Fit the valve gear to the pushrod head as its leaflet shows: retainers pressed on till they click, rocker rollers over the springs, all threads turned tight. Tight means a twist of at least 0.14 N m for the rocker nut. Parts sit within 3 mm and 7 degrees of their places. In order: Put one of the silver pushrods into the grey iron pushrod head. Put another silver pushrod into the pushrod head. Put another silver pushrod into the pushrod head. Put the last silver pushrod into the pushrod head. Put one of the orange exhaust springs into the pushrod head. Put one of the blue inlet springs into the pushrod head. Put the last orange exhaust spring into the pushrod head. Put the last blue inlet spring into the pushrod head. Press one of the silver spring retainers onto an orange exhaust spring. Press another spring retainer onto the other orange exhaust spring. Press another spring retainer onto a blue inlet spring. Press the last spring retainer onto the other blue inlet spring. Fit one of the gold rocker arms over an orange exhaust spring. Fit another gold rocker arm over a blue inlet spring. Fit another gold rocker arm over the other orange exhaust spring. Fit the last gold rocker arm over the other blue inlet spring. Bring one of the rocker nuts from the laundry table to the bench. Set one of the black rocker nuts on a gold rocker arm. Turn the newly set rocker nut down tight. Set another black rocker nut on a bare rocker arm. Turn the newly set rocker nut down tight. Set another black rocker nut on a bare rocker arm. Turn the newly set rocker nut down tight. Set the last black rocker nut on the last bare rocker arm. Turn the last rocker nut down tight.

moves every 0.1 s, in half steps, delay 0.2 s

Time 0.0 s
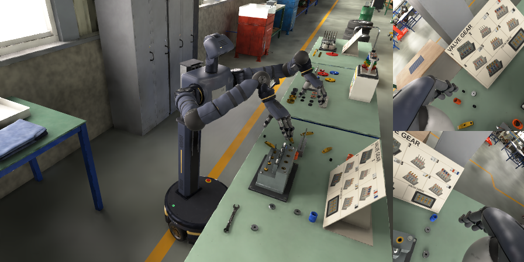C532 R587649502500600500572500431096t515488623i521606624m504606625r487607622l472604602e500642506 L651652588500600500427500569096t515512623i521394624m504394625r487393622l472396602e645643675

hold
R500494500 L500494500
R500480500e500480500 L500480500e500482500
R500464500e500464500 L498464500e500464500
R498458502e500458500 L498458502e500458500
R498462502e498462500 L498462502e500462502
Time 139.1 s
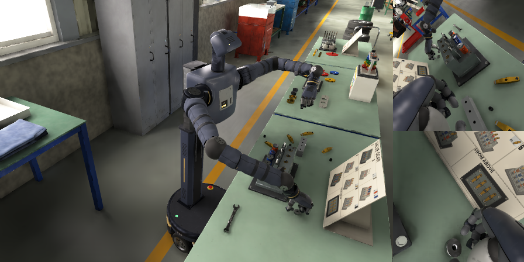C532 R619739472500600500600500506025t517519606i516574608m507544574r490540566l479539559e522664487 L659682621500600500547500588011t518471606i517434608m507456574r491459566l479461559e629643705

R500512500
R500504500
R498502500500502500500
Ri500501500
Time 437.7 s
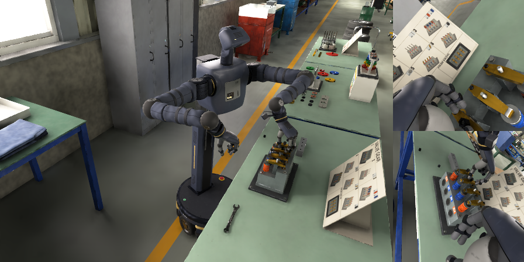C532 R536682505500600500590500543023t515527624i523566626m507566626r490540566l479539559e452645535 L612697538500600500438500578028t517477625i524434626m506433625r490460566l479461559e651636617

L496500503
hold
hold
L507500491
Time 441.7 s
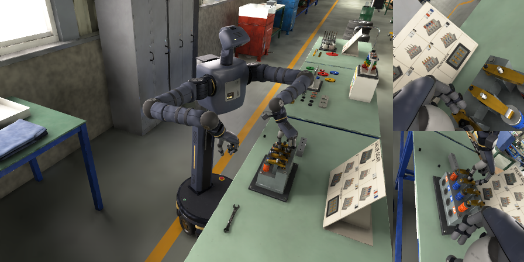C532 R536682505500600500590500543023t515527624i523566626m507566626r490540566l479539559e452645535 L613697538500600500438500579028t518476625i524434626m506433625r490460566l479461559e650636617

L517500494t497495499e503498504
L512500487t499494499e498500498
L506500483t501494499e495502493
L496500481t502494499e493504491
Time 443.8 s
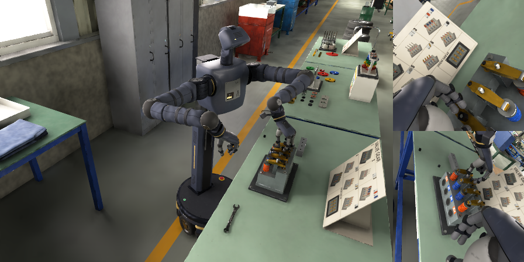C532 R536682504500600500590500543023t515527624i523566626m507566626r490540566l479539559e452645535 L611697540500600500438500579025t515474624i524434626m506433625r490460566l479461559e651635618

L500500502t500498500i500502500m500502500
Lt500493499i499504499m500504499r500500499
Lt500502500i500499500m500499500r500500501
Lt500501500m500499500r500500501
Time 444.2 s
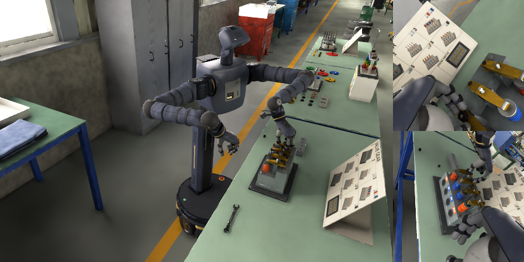C532 R536682504500600500590500543023t515527624i523566626m507566626r490540566l479539559e452645535 L611697540500600500438500579018t515469624i523437625m506436625r490460566l479461559e651635618

Lm500498501
Lt500498500i501503500m500504500
Lt500497500
Lt500496501i500504501m500505500
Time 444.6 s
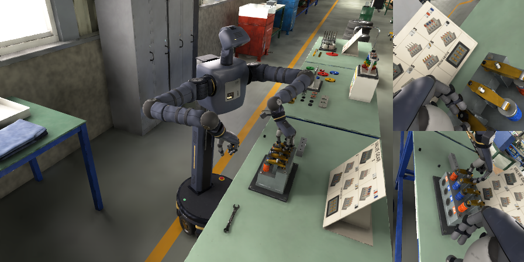C532 R536682504500600500590500543023t515527624i523566626m507566626r490540566l479539559e452645535 L611697540500600500438500579019t515470624i523436625m506436625r490460567l479461559e651635618

Li500504500m500505500r500500499
Lt500497500i500505500
Lt500495500i500503500m500501500
Lt500494500i499501500m500499500
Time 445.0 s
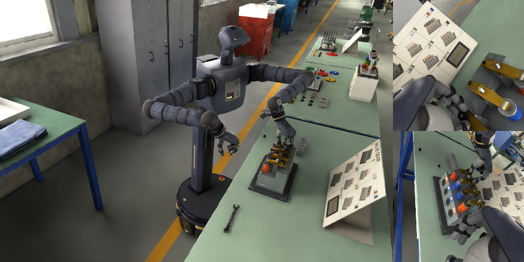C532 R536682504500600500590500543023t515527624i523566626m507566626r490540566l479539559e452645535 L611697540500600500438500579011t515466625i524440626m506441625r490460567l479461559e651635618

Lt500497499i499503499m500502499
Lt500492497i499506498m500506498r500500498l500500499
Lt501490496i499509497m500508497r500500497l500500497
L502500500500506500500i498508497l501500497
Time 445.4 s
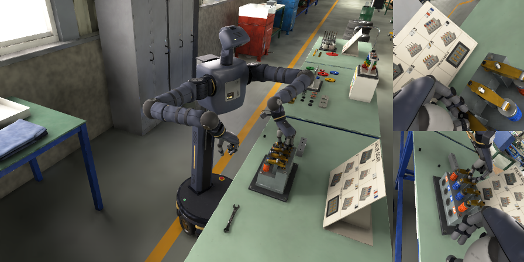C532 R536682505500600500590500543023t515527624i523566626m507566626r490540566l479539559e452645535 L611697540500600500438500579007t515464625i524441626m506441626r490460566l479461559e651635618

L502500500500538500500t501489496i498508497r500500497
L502500502500570500500t501488496r500500497l501499498e537502547
L502500502500584502500l500500498
L502500500500588502500t500487495i498508497m500505498r500500497l500500498
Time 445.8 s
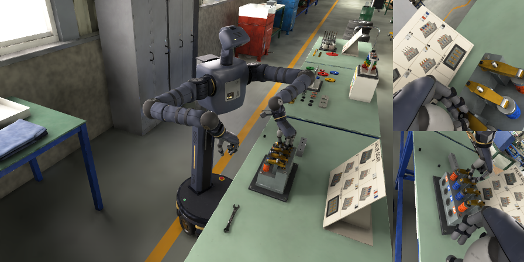C532 R536682504500600500590500543023t515527624i523566626m507566626r490540566l479539559e452645535 L611697540500600500448500586004t516463624i524443625m506445625r490460563l479461556e653635620

L502498500500582500500t500486495i498510497l500500498e522504535
L502498500498576500500t500484494m500506497r500499497l500499498e512500520
L500498500498572502500i498511496m500505498l500499498
L500498500500572502500t498485495r500499498l500499498
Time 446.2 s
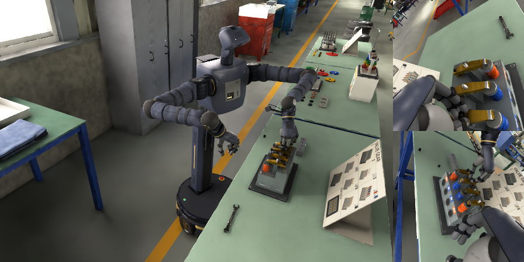C532 R536682505500600500590500543023t515527624i523566626m507566626r490540566l479539559e452645535 L612697540501600501510499600004t517463624i524442626m506445625r490460560l479460554e660637630

L500498500500574500500e497568488
L498500500500580500500i496513495m500502499r500499499l500499499
L498500500500586500500t500488496m499500500
L498500500500588500500t500486495i496515495r500499499
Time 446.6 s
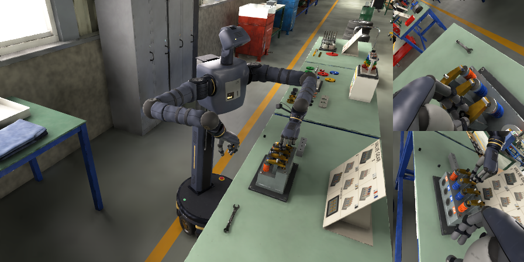C532 R536682504500600500590500543023t515527624i523566626m507566626r490540566l479539559e452645535 L612697540500600500560500580002t515461624i525441626m506448624r490459557l478459552e661645630

L498500500500588500500t499489496i497515495m500497501r499499499
L498500500500588500500t499487495m501498501
L498500498500580500500
L496500500500548498500t496486494i497515494r500499500
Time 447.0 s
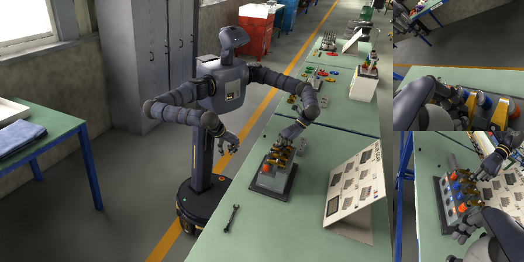C532 R536682505500600500590500543023t515527624i523566626m507566626r490540566l479539559e452645535 L612697540500600500596500526001t517461624i524441626m505449623r490458556l478458551e653653619

hold
L500500504500504498500t494485494m501494503
L500500504
hold
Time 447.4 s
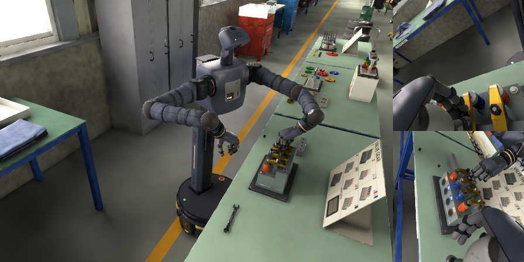C532 R536682504500600500590500543023t515527624i523566626m507566626r490540566l479539559e452645535 L612697539499600500599501489001t519462624i524441626m506452622r490457556l478458551e644654610

Lt502491497i498511496m500495502
Lt502498499i499503499m500501499
Lt502501500i500499500
Lt502502500i500497500m500499499
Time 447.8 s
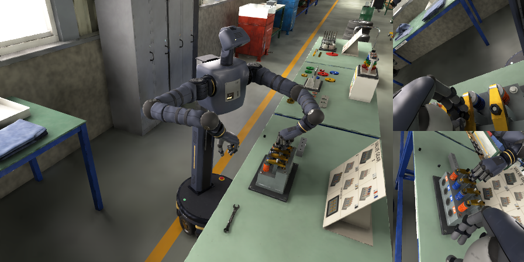C532 R536682504500600500590500543023t515527624i523566626m507566626r490540566l479539559e452645535 L612697539499600500599501488000t511460623i524441626m506449623r490457556l478458551e644654610

Lt501503500i500496500m500497500
Lt501504500i500495500m500494501
Lt502507501i499496500m500487503r500502504l500500503
Lt502505501m501484504r500501504l500501504
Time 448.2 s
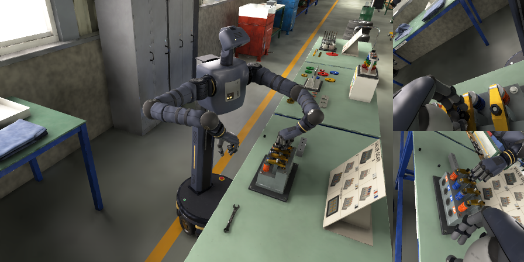C532 R536682504500600500590500543023t515527624i523566626m507566626r490540566l479539559e452645535 L612697539499600500599501488005t513464623i525438626m506450621r490457556l478458551e644654610

Li499500500m501484504r500502507l501503504
Li500501499m501494501l501502505
Lm500501500r500501505l500500503
Lr500500502l500500503
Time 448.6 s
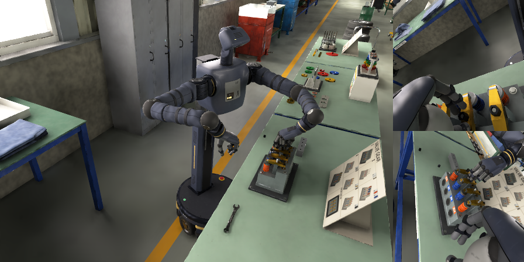C532 R536682505500600500590500543023t515527624i523566626m507566626r490540566l479539559e452645535 L612697540499600500599501488020t514470624i524435626m506435625r490459561l478460555e644654610

L500500500498490498500m500503500r500500502
L500500502498456498500e540498537
L500500502500422500500l501500501
L502500504500408500500
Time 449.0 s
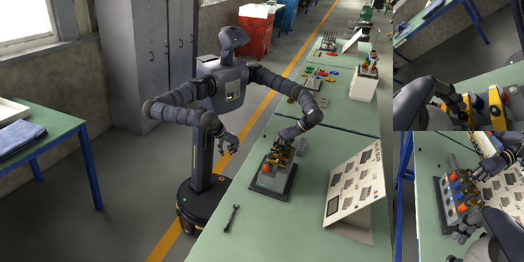C532 R536682504500600500590500543023t515527624i523566626m507566626r490540566l479539559e452645535 L612697539500600500600500491019t515470624i524436625m506435625r490460565l478461559e645654611

L502500504500406500500e554484571
L500498502498410502500
L498498502498416502500e531460544
L498500502500420502500
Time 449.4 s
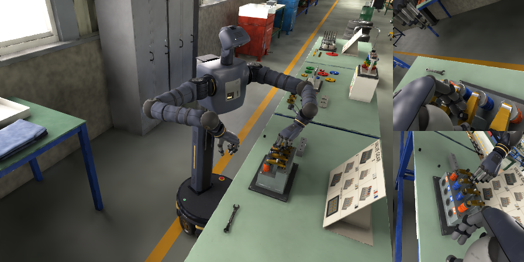C532 R536682505500600500590500543023t515527624i523566626m507566626r490540566l479539559e452645535 L612697540501600501585499553019t515470624i524436625m507436625r490460566l479461559e657652625

L498498502500424500500
L498500502500424500500e502502502
L500500502500416500500e495530489
L500500500498422500500
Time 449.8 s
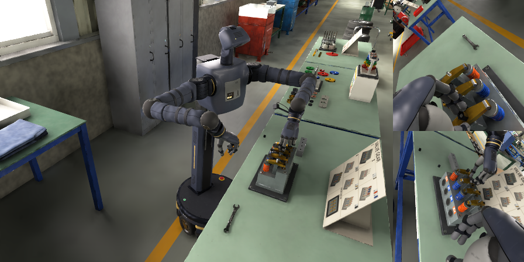C532 R536682505500600500590500543023t515527624i523566626m507566626r490540566l479539559e452645535 L611697540501600500532499595019t515470624i524436625m507436625r490460566l479461560e661644631

L500498498498454500500
hold
hold
hold
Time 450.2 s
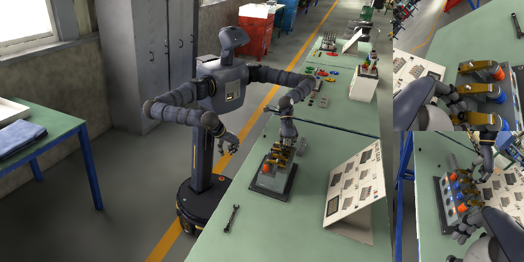C532 R536682504500600500590500543023t515527624i523566626m507566626r490540566l479539559e452645535 L611697540500600499489501599019t515470624i524436625m507436625r490460566l479461560e660646628

hold
Lt500499500i500501500m500502500
Lt500495500i500505500m500505500
hold
Lt500495500i500505500m500505500
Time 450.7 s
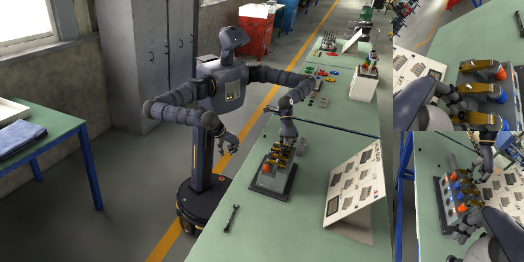C532 R536682504500600500590500543023t515527624i523566626m507566626r490540566l479539559e452645535 L611697540500600500488500599018t515470624i524436625m507436625r490460566l479461560e660646628

Lt500496500i500505500m500505500
Lt500496500i499500500m500505500
Lt500501500m500506500
Lt501495498i499504498m499502498
